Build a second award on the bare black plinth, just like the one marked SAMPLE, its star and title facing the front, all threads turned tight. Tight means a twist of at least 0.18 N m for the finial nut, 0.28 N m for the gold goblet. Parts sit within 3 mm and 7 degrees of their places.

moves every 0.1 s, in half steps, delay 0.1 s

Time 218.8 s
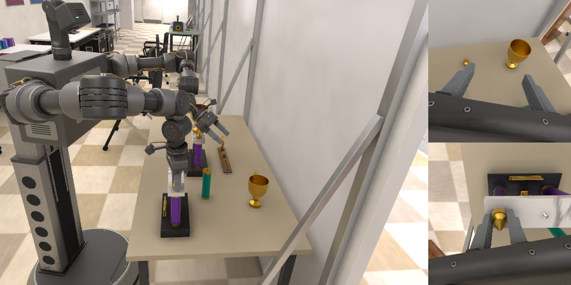C526 R479646460500600501486499599024e441556417 L524636538577557470464500407080e472575620

R498500500500612500500e500504498
R498500500500612502500e500496504
R498500500500614502500
R498500500498614502500e502504502
R500500502498612502500e502500504
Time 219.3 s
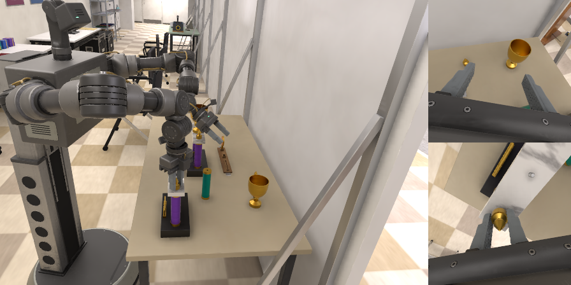C526 R479647460500600501575499566024e441556416 L524636538577557470464500407080e472575620

R500500502500612502500e501492506
R500500502500612500500
R500500502500612500500e502506500
R500500502500612502500e500496502
R500500502500614502500
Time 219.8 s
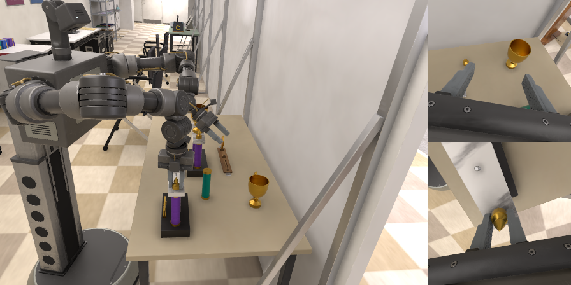C526 R479647460500600501597500475024e441556417 L524636538577557470464500407080e472575620

R500500502500612502500e502506500
R500500502500612502500e500496502
R500500502500612500500e500492504
R500500502500612500500
R500500502500614500500
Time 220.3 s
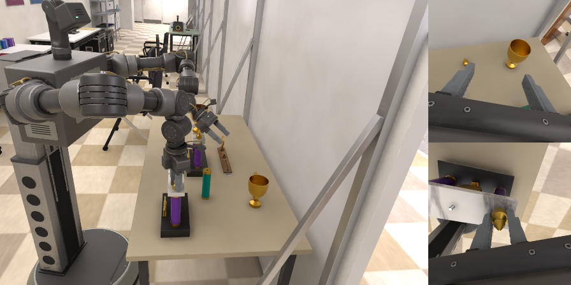C526 R479647460500600500533500406024e441556417 L524636538577557470464500407080e472575620

R500500500500590500500
R500500500500548500500
hold
hold
hold
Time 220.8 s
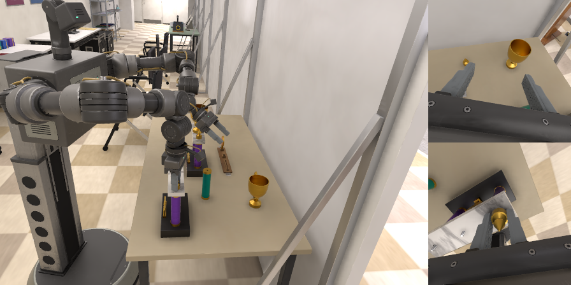C526 R479647460500600500483500401024e442558416 L524636538577557470464500407080e472575620

R502500500500496500516e501492506
R502500500500486500500
R500500500500450500500
R500500500500414500500
R500500500500394500500e499484508
R500498500500388500500
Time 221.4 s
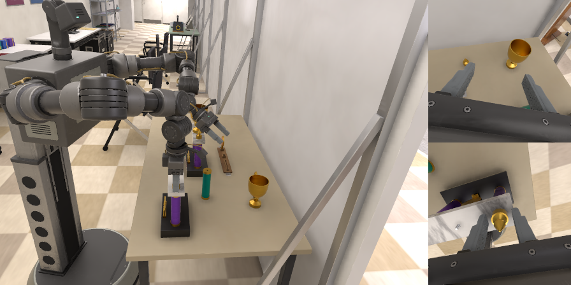C526 R479647460500600500524500403040e441556417 L524636538577557470464500407080e472575620

R498498502500388500500
R498500500500388500500e499482508
R500500500500390500500
R500500500500388500500
R500500500500388500500e497482508
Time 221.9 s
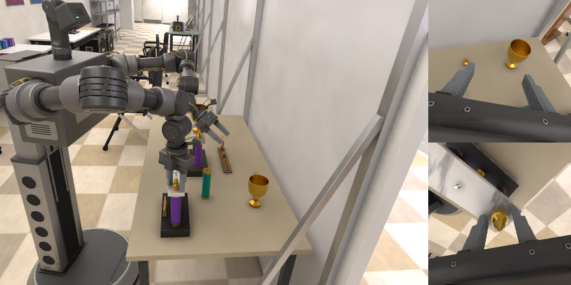C526 R479647460500600500594500466040e441552419 L524636538577557470464500407080e472575620

R500500500500390500500
R500498500502388500500
R500498500502388500500
R498500498500390498500e500498500
R498500500500388498500
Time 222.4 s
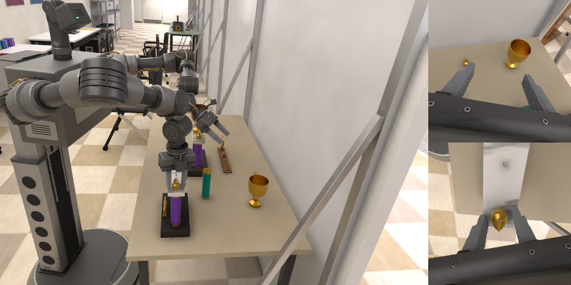C526 R479647460499600500581500558040e441548421 L524636538577557470464500407080e472575620

R500500500500388500500e500502498
R500500500500388500500
R500500500500390500500
R500498502502388500500e500500498
R500500500502388500500
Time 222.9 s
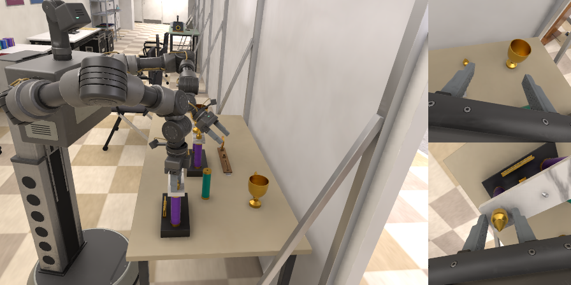C526 R479647460500600500497500600040e441548421 L524636538577557470464500407080e472575620

R500500500500390500500
R500500498500388498500e500502500
R498498500500388500500e499508494
R498500500500388500500
R500500500500388500500e502504498
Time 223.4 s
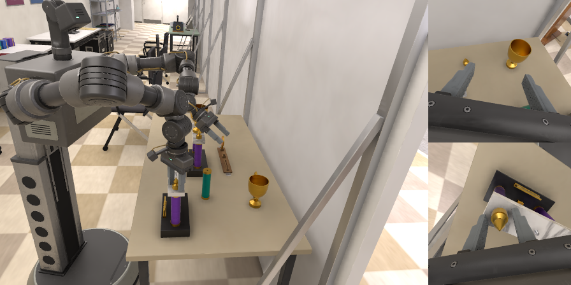C526 R479647460499600500416499554040e441548421 L524636538577557470464500407080e472575620

R500500500502388500500
R500500500502388500500
R500500500500388500500e498496500
R500500500500396500500
R500500500500432500500e502508498
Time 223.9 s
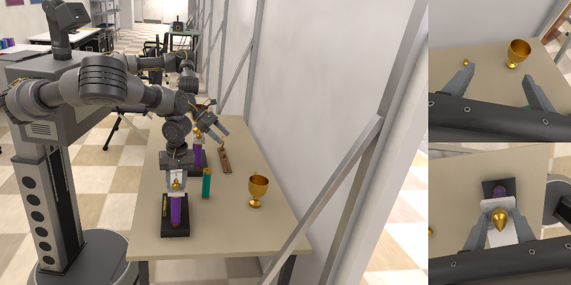C526 R479647460500600500408500461040e441548421 L524636538577557471464500407080e472575620

R500500500500472500500
hold
hold
hold
R500498500500500500460
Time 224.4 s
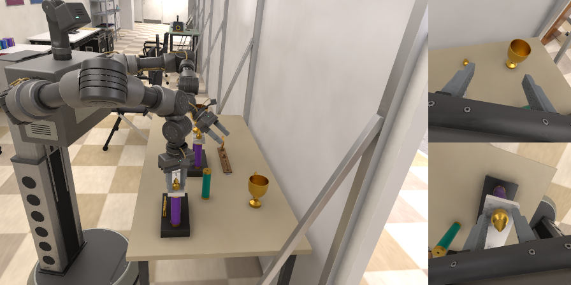C526 R479647460499600500418500442040e441549420 L524636538577557470464500407080e472575620

hold
hold
hold
hold
hold
R500500500500524500500
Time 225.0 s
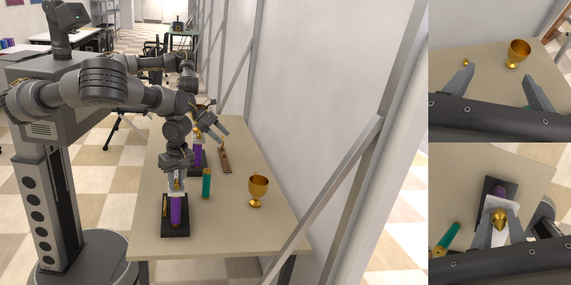C526 R479647460499600500418500442024e441549420 L524636538577557470464500407080e472575620

R500500500500566500500
R500500500500598500500
R500500500500610500500
R500500500500612500500e502512496
R500500500498612500500
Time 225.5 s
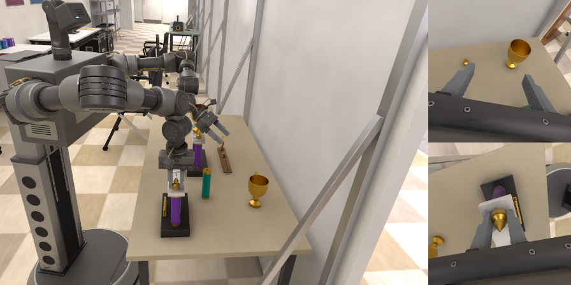C526 R479647460500600501401500516024e441553418 L524636538577557470464500407080e472575620

R500500500498614500500
R500500500500614500500
R500500500500612500500
R500500500500612500500e502512496
R500500500500612500500e500494504
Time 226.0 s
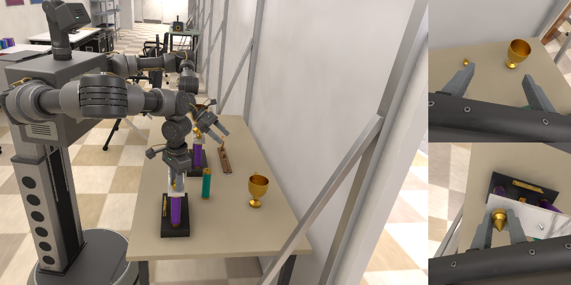C526 R479647460500600500458500591024e441556416 L524636538577557470464500407080e472575620

R500500500500612502500
R500500500500612502500
R500500500500614502500e500498502
R500500500500612500500e501490506
R500500500498614500500
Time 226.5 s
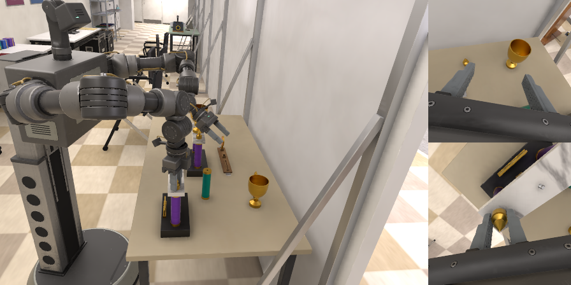C526 R479647460500600501553500585024e441556417 L524636538577557470464500407080e472575620

R500500500498612500500
R500500500500612500500e500496504
R500500500500612502500
R500500500500612502500e500502500
R500500500500612502500e500498502
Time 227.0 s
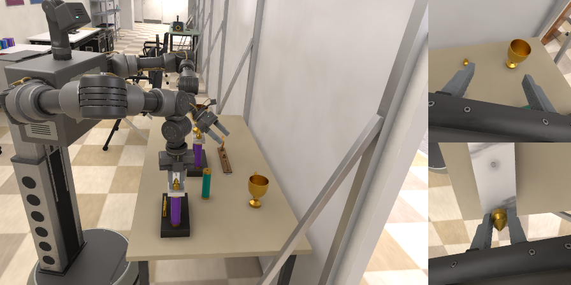C526 R479647460500600501600500503024e441557416 L524636538577557470464500407080e472575620

R500500500500612502500e501492506
R500500500500614502500
R500500500500612502500e502504502
R500500500500612502500e500494504
R500500500500612502500
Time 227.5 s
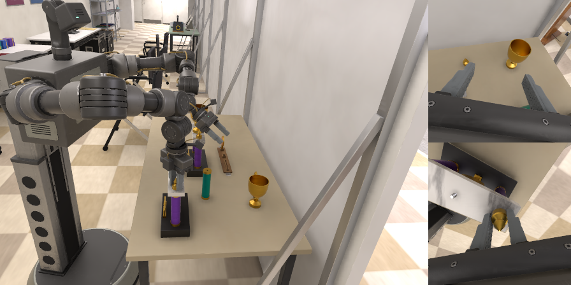C526 R479647460500600501558500419024e441556417 L524636538577557470464500407080e472575620

R500500500500614502500
R500500500500614502500e504514500
R500500500500588500500
R500500500500546500500
hold
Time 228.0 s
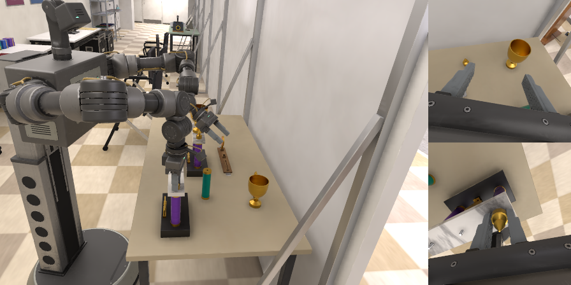C526 R479647460500600500483500401024e442558416 L524636538577557470464500407080e472575620

hold
hold
R500500500500496500516
R500500500500486500500
R500500500500450500500
R500500500500414500500
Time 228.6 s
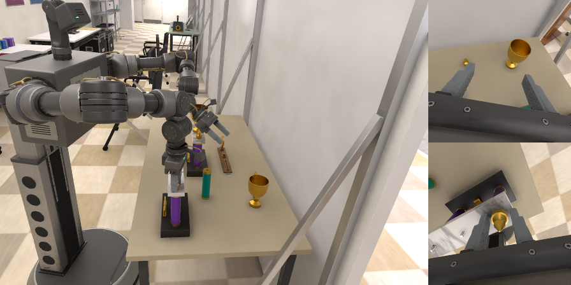C526 R479647460500600500489500401040e442558416 L524636538577557470464500407080e472575620

R498500500500392500500e499482508
R498500502500388500500
R500498502500388500500
R500498500500388500500e496482504
R500500498502388500500
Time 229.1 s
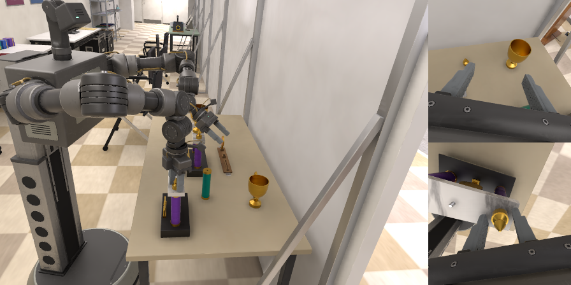C526 R479647460499600500573501431040e441554418 L524636538577557470464500407080e472575620

R500500500502388500500e497480508
R500500500500390500500
R500498500500390498500
R500500502500388498500e497480508
R498500500500388500500
